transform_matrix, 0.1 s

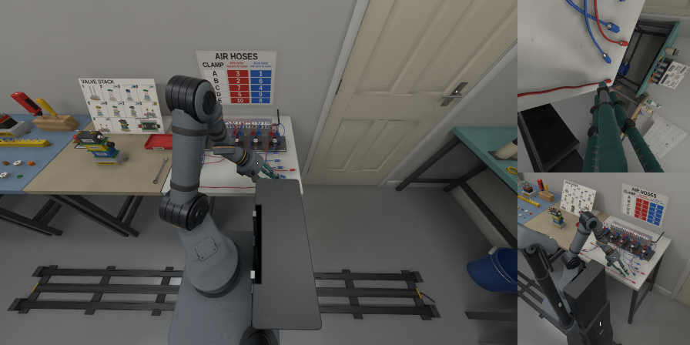R -138 -359 905, -70 0 -71, -36 -86 35, 22. Base. Head -89 52. Camera -59 94 1547, 1 -62 -79, -100 -1 0
matrix: 0.611 -0.362 -0.704 -0.138 -0.507 -0.862 0.004 -0.359 -0.608 0.355 -0.710 0.905; gripper: 0.022
base: 0.000 0.000 0.000
head: -1.560 0.908

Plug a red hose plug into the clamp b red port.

matrix: 0.611 -0.362 -0.704 -0.140 -0.507 -0.862 0.004 -0.359 -0.609 0.354 -0.710 0.904
head: -1.559 0.908
